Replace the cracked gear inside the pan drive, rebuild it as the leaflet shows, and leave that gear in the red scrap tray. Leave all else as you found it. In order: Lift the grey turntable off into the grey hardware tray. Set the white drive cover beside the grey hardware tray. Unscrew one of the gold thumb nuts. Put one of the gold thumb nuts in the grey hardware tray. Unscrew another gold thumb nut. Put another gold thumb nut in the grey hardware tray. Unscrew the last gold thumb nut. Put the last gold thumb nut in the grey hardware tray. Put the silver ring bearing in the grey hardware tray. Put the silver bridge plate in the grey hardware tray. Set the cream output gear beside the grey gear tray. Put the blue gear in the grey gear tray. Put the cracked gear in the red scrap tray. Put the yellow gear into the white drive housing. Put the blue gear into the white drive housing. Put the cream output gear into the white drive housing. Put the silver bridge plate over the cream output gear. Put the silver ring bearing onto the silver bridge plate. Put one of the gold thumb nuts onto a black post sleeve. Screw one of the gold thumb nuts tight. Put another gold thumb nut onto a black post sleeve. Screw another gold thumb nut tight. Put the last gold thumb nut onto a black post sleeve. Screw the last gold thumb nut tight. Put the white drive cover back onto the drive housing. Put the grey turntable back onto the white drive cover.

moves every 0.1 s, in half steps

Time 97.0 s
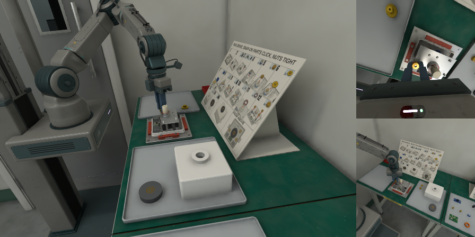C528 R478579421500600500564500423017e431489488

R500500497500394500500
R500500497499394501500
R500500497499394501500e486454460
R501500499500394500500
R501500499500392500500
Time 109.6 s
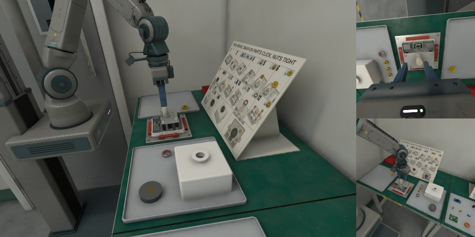C528 R482568408500600499488501599043e422460449

R500542523e518512513
R500548508e530516507
R500544500e530516504
R500534497e524514501
R500524500e517508500
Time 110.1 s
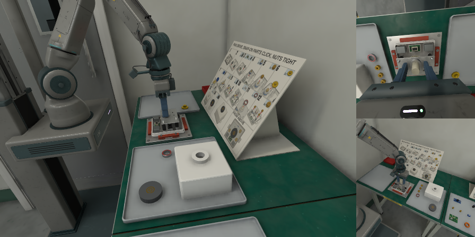C528 R482579409500600500488500599043e428464451

R500514500e510506499
R500508500e506504500
R500506500e503502500
Re503500500
hold
hold
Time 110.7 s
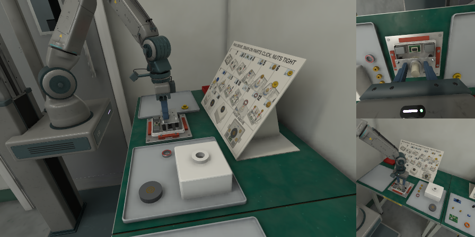C528 R482580410500600500488500599043e430464451

R500500500500500500460
R500500500500500500460
R500500500501500499469
hold
R500500500500500500500
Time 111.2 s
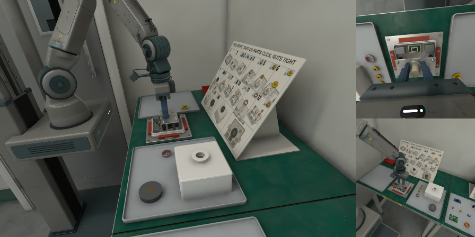C528 R482580410500600500488500599031e430464451

hold
hold
hold
R500478500
R500454500
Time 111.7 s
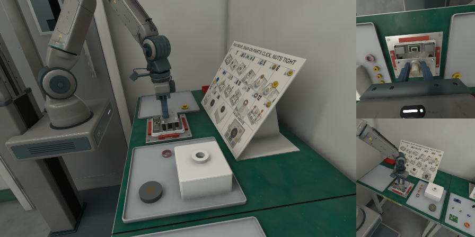C528 R482579410500600500488500599031e429464451

R499442499
R499444496
R496456484e475488492
R489470466e487492487
R480484441e499494476
